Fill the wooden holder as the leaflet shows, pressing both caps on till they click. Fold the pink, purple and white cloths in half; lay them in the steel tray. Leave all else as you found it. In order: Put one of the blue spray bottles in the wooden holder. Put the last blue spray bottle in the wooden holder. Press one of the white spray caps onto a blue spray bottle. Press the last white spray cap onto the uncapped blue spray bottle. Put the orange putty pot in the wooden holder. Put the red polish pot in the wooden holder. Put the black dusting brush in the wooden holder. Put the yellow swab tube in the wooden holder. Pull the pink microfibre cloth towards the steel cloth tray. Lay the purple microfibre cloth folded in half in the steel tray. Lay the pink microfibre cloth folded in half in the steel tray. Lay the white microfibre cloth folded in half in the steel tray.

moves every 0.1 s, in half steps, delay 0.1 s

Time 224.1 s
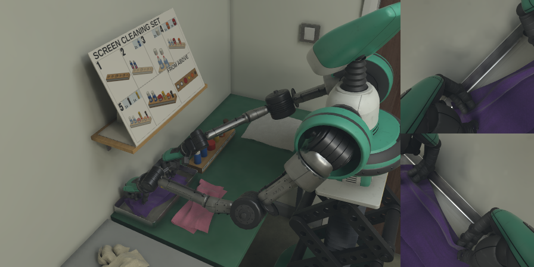C535 R459756539487599505405486529000t515536626i525552626m507551627r490540566l479540560e568691555 L433757505492599507573511433017t515469625i524437625m506438626r490459566l479461559e528713446

Rt502522493i497491497m499492495r500500497l500500497
Rt502529489i496488495m498489493
Rr500500497
Rr500500497l501500498
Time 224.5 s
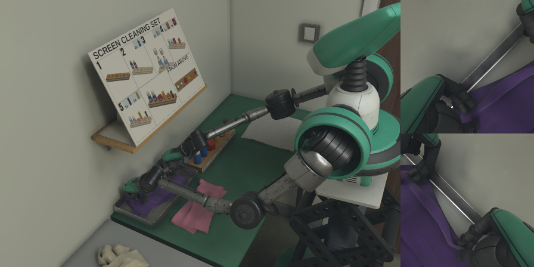C535 R459756539487599505405486529000t514538626i524552626m505553626r490540563l479540557e568691555 L433757505492599507573511433017t515469625i524437625m506438626r490459566l479461559e528713446

Rt503527489l501501498
Rr500500497l501501498
Rr500500497l500500498
Rl500500498
Rr500501497l500500498
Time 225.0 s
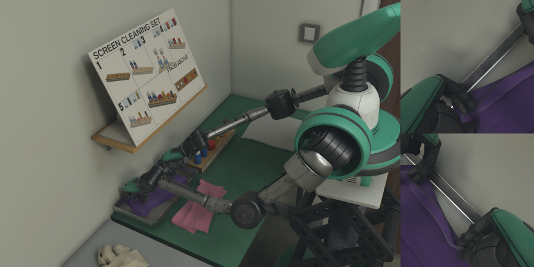C535 R459756539487599505405486529000t514538626i524552626m505553626r490540559l479540554e568691555 L433757505492599507573511433017t515469625i524437625m506438626r490459566l479461559e528713446

R500498500l500501498
R500492498
R501486498r499501499l500501499e499492515
R503480497e499490521
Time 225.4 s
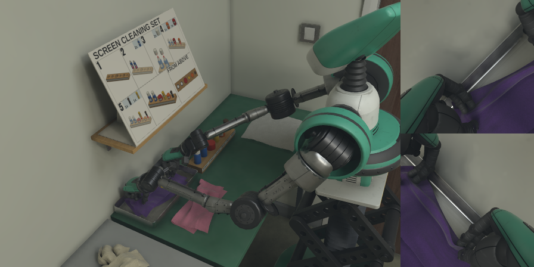C535 R459754539487599505405486529000t514538626i524552626m505553626r490541557l479541552e567690556 L433757505492599507573511433017t515469625i524437625m506438626r490459566l479461559e528713446

R507476496498500500500r499501499e500492527
R506472492r500501499
R508470492
R511468487
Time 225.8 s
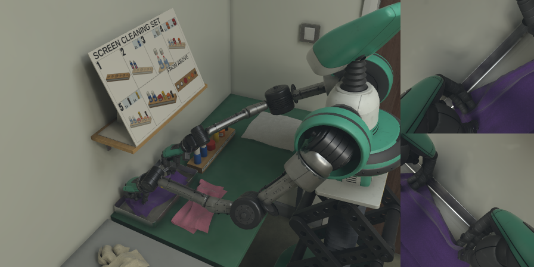C535 R460749538486599504405486529000t514538626i524552626m505553626r490542556l478542551e568689561 L433757505492599507573511433017t515469625i524437625m506438626r490459566l479461559e528713446

R515466486
R521466483
R522466480
R526470479
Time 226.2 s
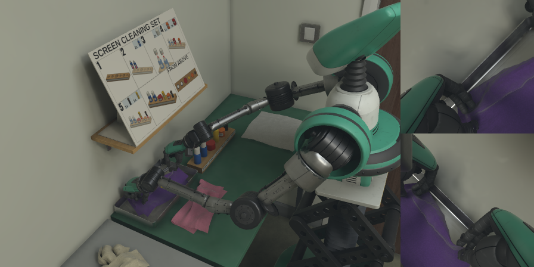C535 R464742534486599504405486529000t514538626i524552626m505553626r490542556l478542551e569688567 L433757505492599507573511433017t515469625i524437625m506438626r490459566l479461559e528713446

R526472479
R524478482
R523482482
R521488485
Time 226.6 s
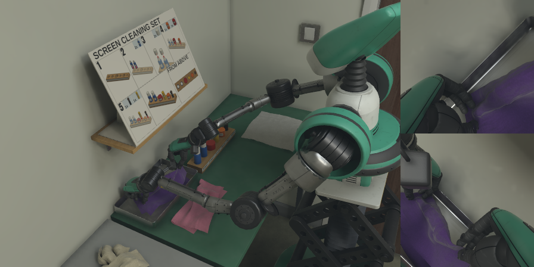C535 R468738531486599504405486529000t514538626i524552626m505553626r490542556l478542551e570687570 L433757505492599507573511433017t515469625i524437625m506438626r490459566l479461559e528713446

R518490488
R514492489
R510494491
R507496494
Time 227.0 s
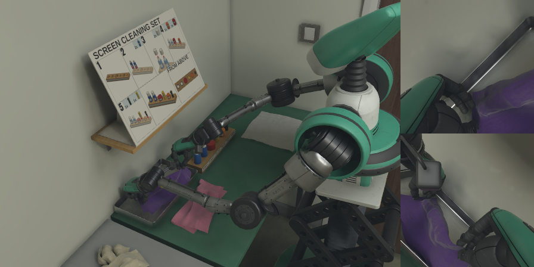C535 R472736528486599504405486529000t514538626i524552626m505553626r490542556l478542551e571688572 L433757505492599507573511433017t515469625i524437625m506438626r490459566l479461559e528713446

hold
hold
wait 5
L500492500t500502500i500498500m500498500
L500484502500502498500t500508500i500492500m500492500
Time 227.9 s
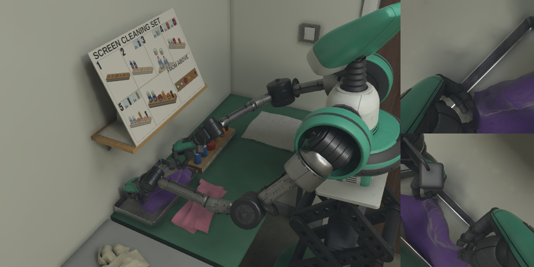C535 R472736528487599504405486529000t514538626i524552626m505553626r490542556l478542551e571688572 L433757505492599507573511433017t515469625i524437625m506438626r490459566l479461559e528713446

L502478501500506500500t500513500i500487500m500487500
L502476501500506500500m500488500
L504478501500508500500i500493500
L504476507500510500500
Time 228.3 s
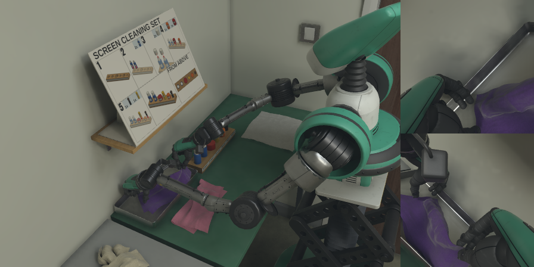C535 R472736528487599504405486529000t514538626i524552626m505553626r490542556l478542551e571688572 L433752505493599507571510430041t515481625i524425625m506425626r490459566l479461559e527712445

L508478515500514500500
L511480522500516500500
L515484527500518500500
L518490531500518498500
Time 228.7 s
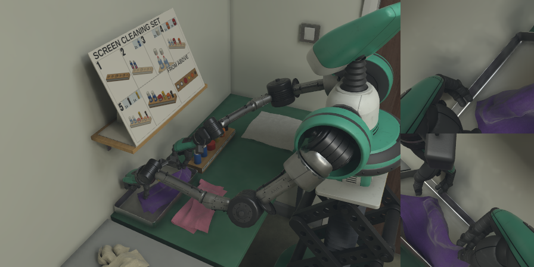C535 R472736528487599504405486529000t514538626i524552626m505553626r490542556l478542551e571688572 L435748508493599508563510423044t515482625i524424625m506423626r490459566l479461559e525711447

L517500527500516500500
L516510523500514500500
L511520514500510500500
L506524509
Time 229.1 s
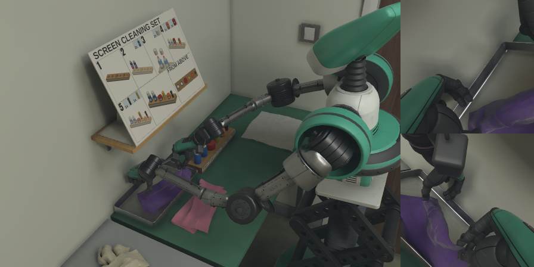C535 R472736528487599504405486529000t514538626i524552626m505553626r490542556l478542551e571688572 L438749514494599508554510417044t515483625i524424625m506423626r490459566l479461559e525710449

L503526503500502500500
L502522501
L500518500
L500514500
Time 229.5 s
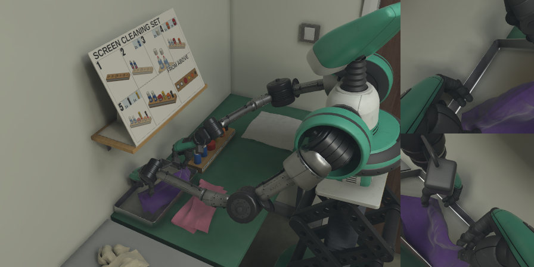C535 R472736528487599504405486529000t514538626i524552626m505553626r490542556l478542551e571688572 L439754514495600508553510416044t515483625i524424625m506423626r490459566l479461559e526711450

L500506500
hold
hold
hold
L500500500
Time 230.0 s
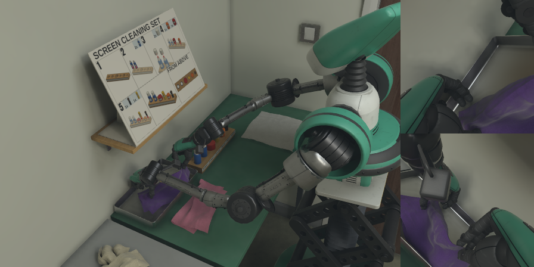C535 R472736528487599504405486529000t514538626i524552626m505553626r490542556l478542551e571688572 L439755514494599508553510416044t515483625i524424625m506423626r490459566l479461559e526711450

L500502500
L500506500
L500508500
L500508500
L500506502
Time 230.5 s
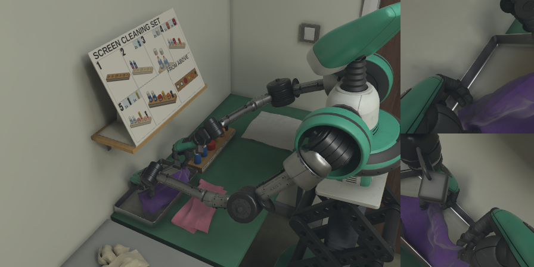C535 R472736528487599504405486529000t514538626i524552626m505553626r490542556l478542551e571688572 L439757514494599508553510416044t515483625i524424625m506423626r490459566l479461559e526711450

L500504502
L502504500
hold
hold
L500504500t501501500
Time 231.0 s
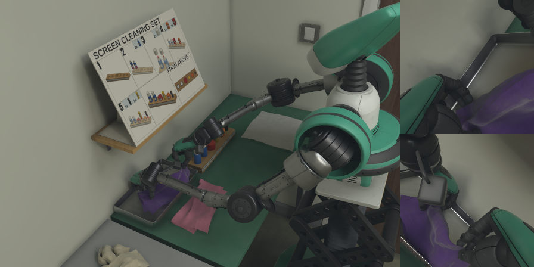C535 R472736528486599504405486529000t514538626i524552626m505553626r490542556l478542551e571688572 L439757514494600508553510416044t515483624i524424625m506423626r490459566l479461559e526711450

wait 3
R501500496 L501504498
R500502492 L503504493
R499502488 L502504489t501501500
R499504486 L501504485
